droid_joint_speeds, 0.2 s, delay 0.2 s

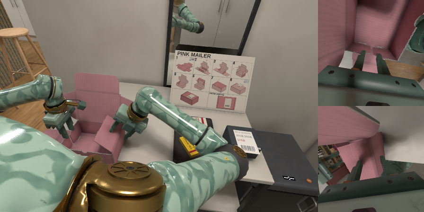R joints 64 48 -56 123 111 -91 91, 432 -103 104, -1 54 -84, 1 -84 -54, 52. L joints 73 30 -67 120 122 -139 45, 422 104 83, 2 0 -100, -100 -1 -2, 32. Torso joints 225. Base. Camera 14 -288 597, 78 7 -63, 13 -99 5

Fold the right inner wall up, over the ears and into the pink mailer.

[0.07, -0.14, -0.26, 0.08, -0.41, -0.20, 0.33, 0.50, 0.00, 0.00, 0.00, 0.00, 0.00, 0.00, 0.00, 0.68, 0.000, 0.000, 0.000, 0.00]
